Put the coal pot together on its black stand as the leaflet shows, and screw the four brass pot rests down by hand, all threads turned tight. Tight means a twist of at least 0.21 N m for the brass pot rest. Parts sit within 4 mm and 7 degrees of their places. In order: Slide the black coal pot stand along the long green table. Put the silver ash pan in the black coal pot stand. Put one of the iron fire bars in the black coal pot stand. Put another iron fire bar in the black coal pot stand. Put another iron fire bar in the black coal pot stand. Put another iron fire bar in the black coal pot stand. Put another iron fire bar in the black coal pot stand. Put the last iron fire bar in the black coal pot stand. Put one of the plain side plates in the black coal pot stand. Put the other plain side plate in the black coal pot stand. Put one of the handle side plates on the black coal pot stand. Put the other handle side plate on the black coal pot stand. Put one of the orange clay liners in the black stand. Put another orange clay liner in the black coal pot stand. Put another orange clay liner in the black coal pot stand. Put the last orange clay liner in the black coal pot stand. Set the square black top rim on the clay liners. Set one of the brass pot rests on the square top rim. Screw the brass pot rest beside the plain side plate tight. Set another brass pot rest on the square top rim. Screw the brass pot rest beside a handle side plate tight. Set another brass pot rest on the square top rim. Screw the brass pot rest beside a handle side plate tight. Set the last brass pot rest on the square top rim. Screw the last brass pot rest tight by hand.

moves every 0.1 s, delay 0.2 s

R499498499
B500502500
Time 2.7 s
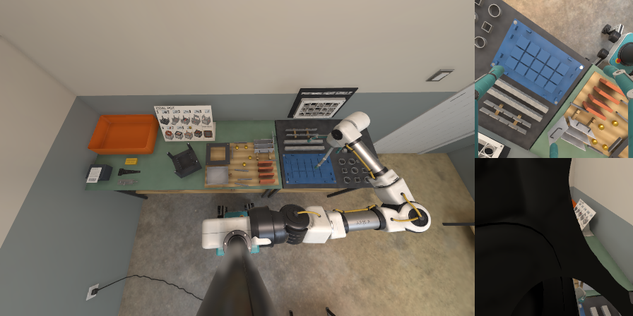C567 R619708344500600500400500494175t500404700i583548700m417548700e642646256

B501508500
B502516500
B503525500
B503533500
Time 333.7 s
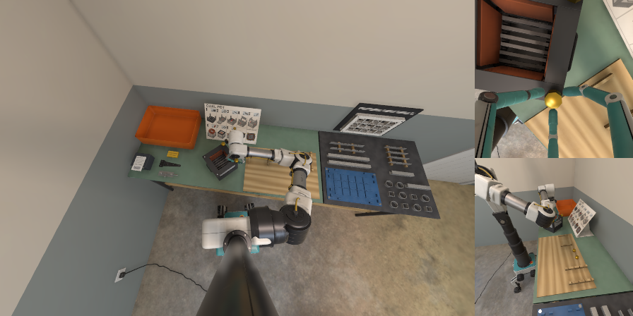C567 R498754353500600499596500529036t500476699i521512700m479512699e583699326

Rt500499500
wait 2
R499499498501475500500
R499499498501451500500e508483506
R499499499500432500500
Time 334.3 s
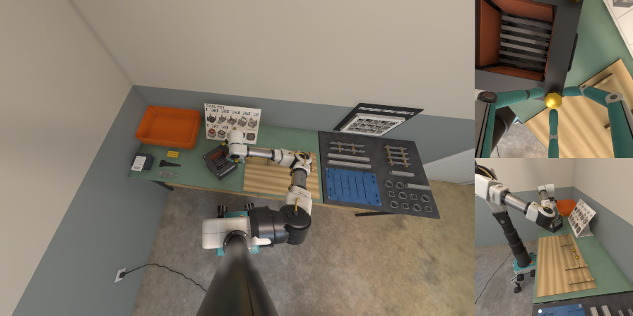C567 R498754353500600499595500531037t500475699i521512700m478512699e583698326

R499499499500425500500
R499499499500422500500
R499499499500421500500
R499499499500420500500e506479507
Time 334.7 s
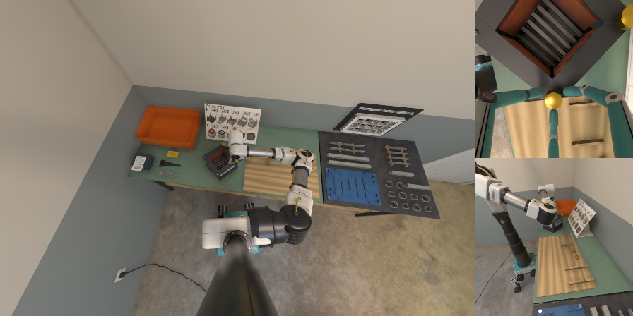C567 R498754353500600500551500586037t500475699i521512700m478512699e585692328

R499499499500421500500
R500499499500421500500
R500499498499421500500
R499499499500421500500
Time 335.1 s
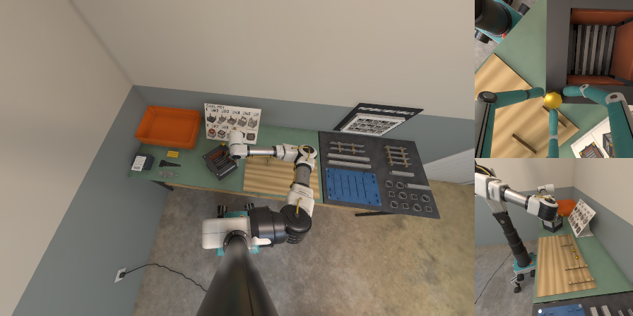C567 R498754353500600500465500594037t500475699i521512700m478512699e586685331

R499499499500421500500e502479506
R499499499500421500500
R499498499500420500500
R499499499500420500500
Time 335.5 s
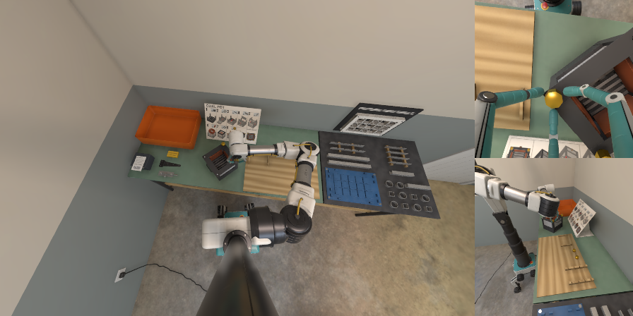C567 R498754353500600500405500532037t500475699i521512700m478512699e587679333

R499499499500421500500
R499499499500421500500
R499499499501421500500
R499499499501421500500e500482504
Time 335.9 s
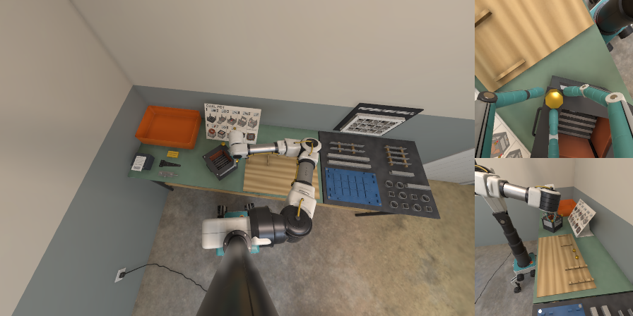C567 R498755353500600500416499446037t500475699i521512700m478512699e587675334

R499499498500421500500
R499498499500420500500
R499499499500420500500
R499499499500421500500
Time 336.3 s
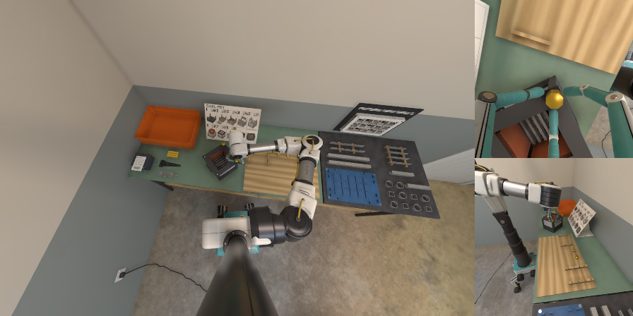C567 R498755353500600500489500401037t500475699i521512700m478512699e587669335

R499499499501421500500t500501500i497499500m502499500
R499499499501421500500t500504500i495498500m504498500
R499499499500425500500m504498500e500486502
R499499499500445500500t500504500i496497500m504498500
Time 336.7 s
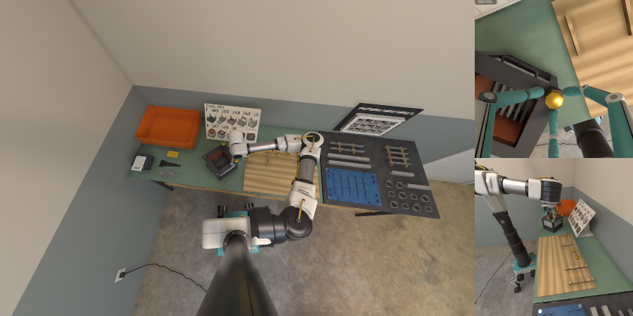C567 R498755353500600500571500429034t500476699i520511699m480511699e586666336

R499498499500469500500t500504501i500499500m500501500
Rm500501500
Rt500501500i495497499m505498499
Rt500505497i489494496m512493496
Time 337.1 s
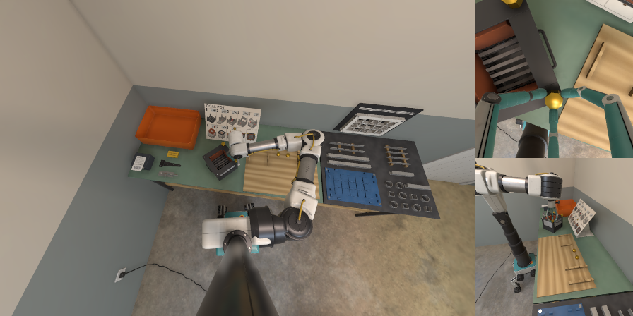C567 R498755353500600500598500479028t500481700i517510700m481511700e586663337

Rt500510495i484491494m517490494
R499499499500513500500t500511496i484491494m517491494
R499499499500537500500
R499499499500559500500
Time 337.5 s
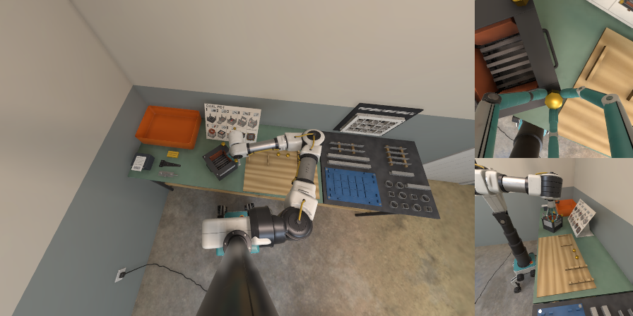C567 R498755353500600500598500481025t500481698i516509699m483509699e586663337

R499499499500571500500i483493494m515490494
R499499499500576500500m514489494e502512497
R499499499500578500500
R499498499500579500500
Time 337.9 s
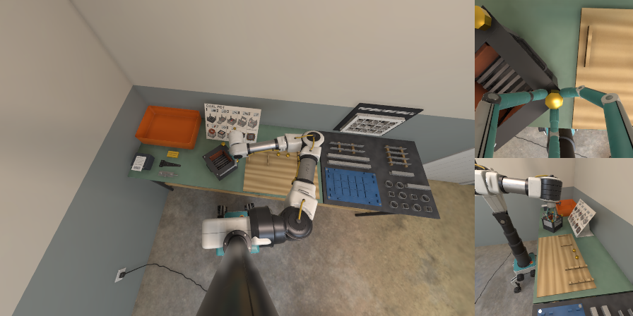C567 R498755353500600500568500427025t500482698i517508699m484510699e586667336

R499499499500579500500
R498499499500579499500i482494494
R498499499500579499500e500513497
R498499499500579500500
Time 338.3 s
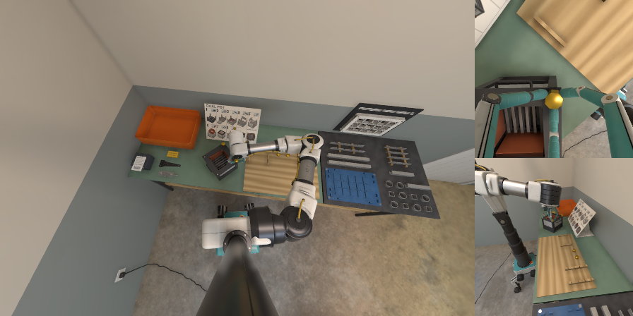C567 R498755353499600500487500401025t500482698i516508699m483510699e587671335

R498499499500579500500
R498499500500579500500
R498499500500579500500
R498499500500579500500i482495494m514489495e501514495
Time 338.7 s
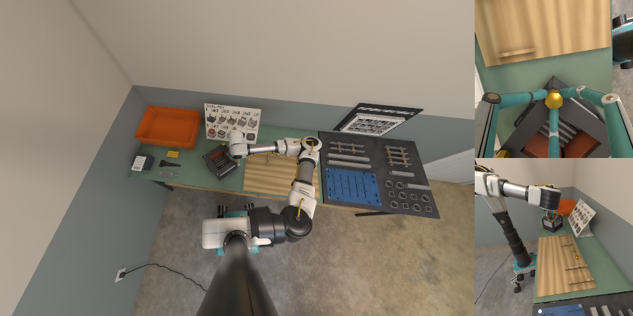C567 R498755353500600500415500448025t500481698i516509699m483509699e587676334

R499499500500579500500
R499499500500579500500
R499499500500579500500
R499499500500579500500
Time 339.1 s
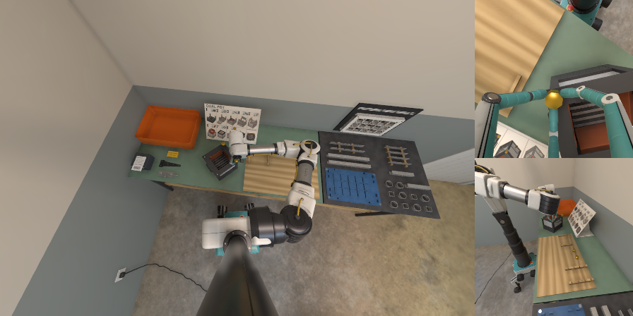C567 R498755353500600500406500533025t500481698i516509699m483509699e587681332

R499499500500579500500e500516494
R499499500500579499500
R499499500500579499500
R500499500500579500500
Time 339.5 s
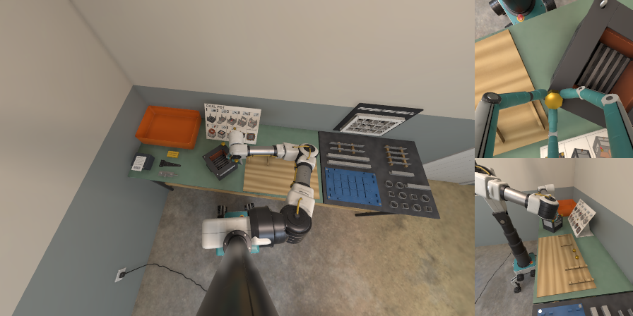C567 R498755353499600500466500594025t500481698i515509699m483508699e586687330

R500499499500579500500
R500499499500579500500i484494495e498519491
R500499499500579499500
R499499499500567499500t500505499i492497498m508495498
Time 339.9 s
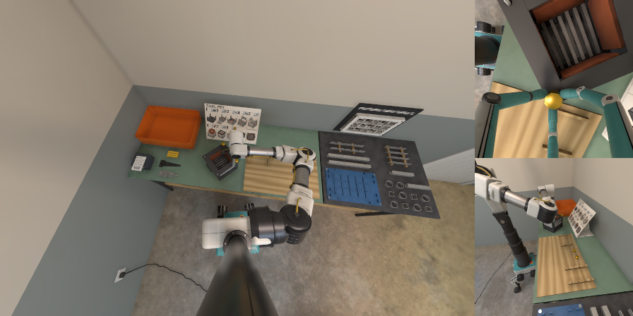C567 R498755353500600500551501586025t500481698i515509699m482508699e585694328

R499499499500545500500t500499500i499500500m500500501
R499499499501524500500i501501500m499500500
Rt500499500i501501500
R499499498t500498500i501501500m498500499
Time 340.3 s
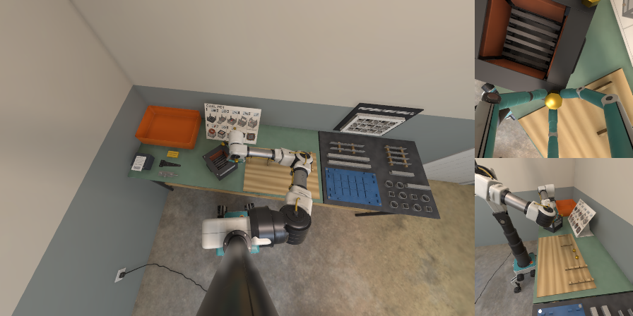C567 R498755353500600499594500534027t500480699i516509700m481509700e584698326

Rt500497500i502501500m498501500
Rt500498500m498501500
Ri503502500m499501500
R499499499500496500500m499502500
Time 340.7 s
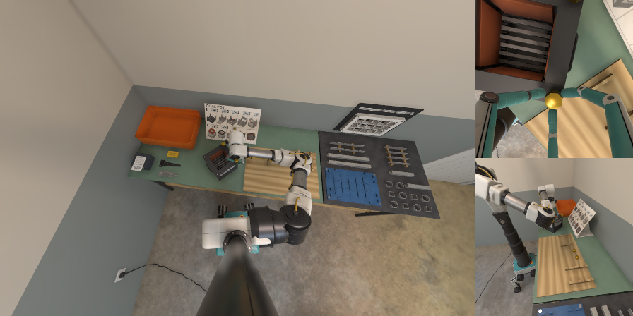C567 R498755353500600500596500529033t500477699i519511700m479510700e584699325

R499499499500475500500t500499501i502501500m500502500
R499499499500451500500e506483507
R499499499500433500500t500499500
R499499499500425500500
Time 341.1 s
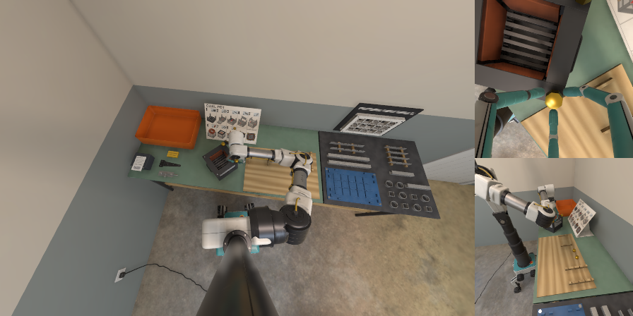C567 R498755353500600500587500550036t500476700i521512700m478512700e584697326

R499499499500422500500
R499499499500421500500
R499499499500421500500e505478507
R499498499500421500500
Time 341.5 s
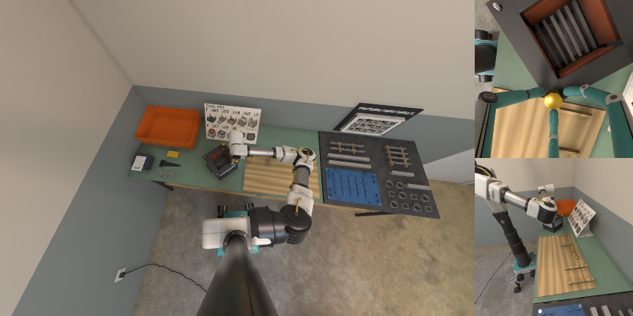C567 R498755353500600500519500598037t500475699i521512700m478512700e586690329

R500499499500421500500
R500499499500421500500
R499499499500421500500
R499498499500421500500e503480506
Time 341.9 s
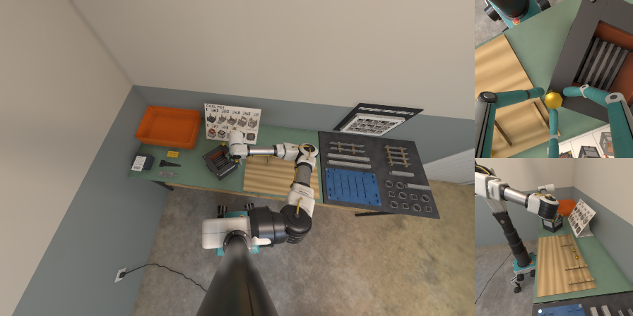C567 R498755353500600500436500577037t500475699i521512700m478512700e587684331

R499499498500421500500
R499499499500420500500
R499499499500420500500
R499499499500420500500
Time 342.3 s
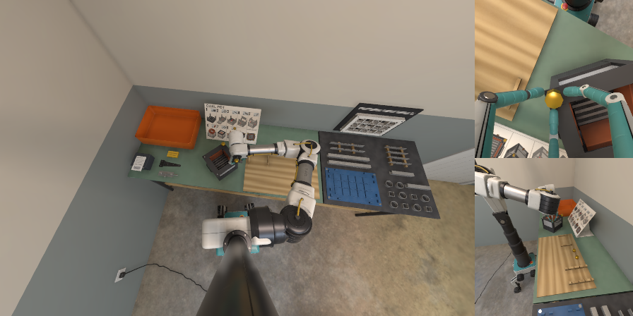C567 R498755353500600500400500498037t500475699i521512700m478512700e587678333

R499498499501421500500e501483504
R499499499501421500500
R499499499500421500500
R499499499500421500500
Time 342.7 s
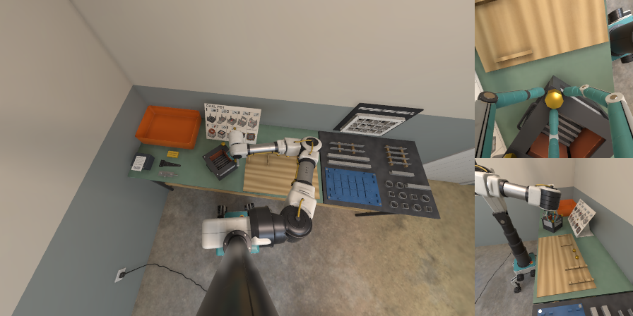C567 R498755353500600500439500421037t500475699i521512700m478512700e587673335

R499499499500421500500
R499499499500421500500e500484503
R499499499500420500500
R499499499500420500500t500502500i497498500m503499500
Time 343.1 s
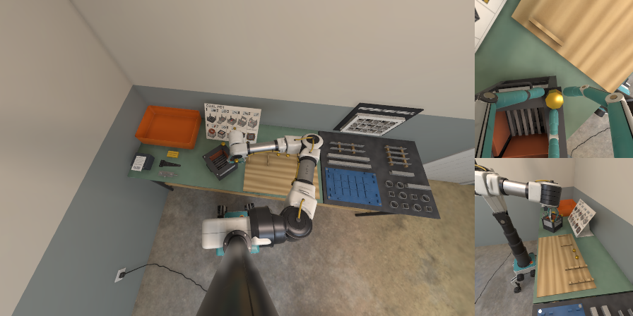C567 R498755353500600500523500403037t500475699i521512700m478512700e586668336

R499499499500421500500t500504500i495497500m505497500
R499499499500425500500
R499499499500446500500t500504501i495497500m505497500
R499499499500469500500t500504501i499499500m501500500
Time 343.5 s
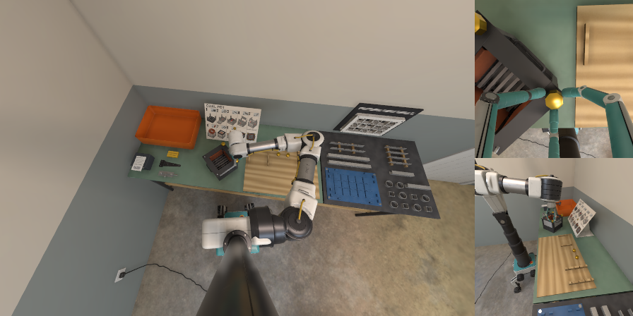C567 R498755353500600500590500456029t500479699i518510700m482510700e586664337

Rt500505500
Rt500511496i484490494m517492494
Rt500522490i469481485m533483485
Rt500527488i464478481m538480481
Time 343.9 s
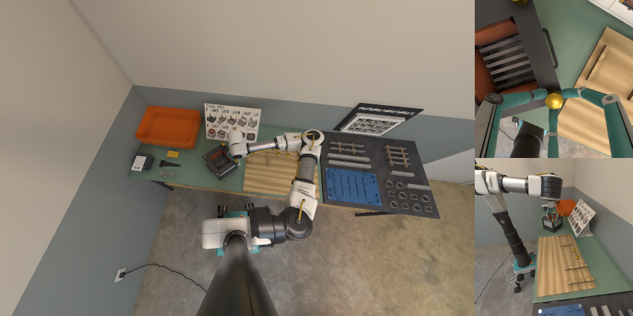C567 R498755353500600500598500481025t500482700i516510700m482509700e586663337

Ri465479482m537482482
Rm537483483
R500496499501504500500
R500497499501524500500e505500498
R500497499501546501500
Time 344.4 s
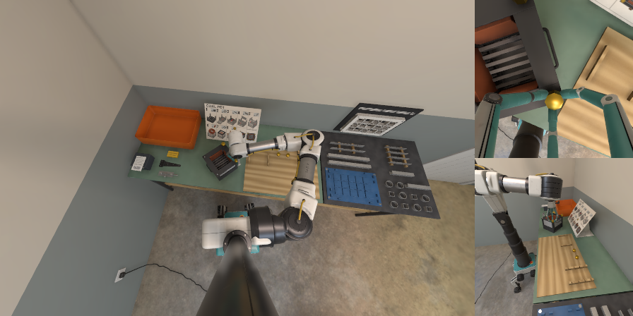C567 R498755352501600499598499481022t500483698i515509699m484507699e586663337

R500497500500564500500t500529488i461478479m540481480
R500497500500572500500t500530487i459477478m542480479
R499497499500575500500
R499497499501575500500e505511496
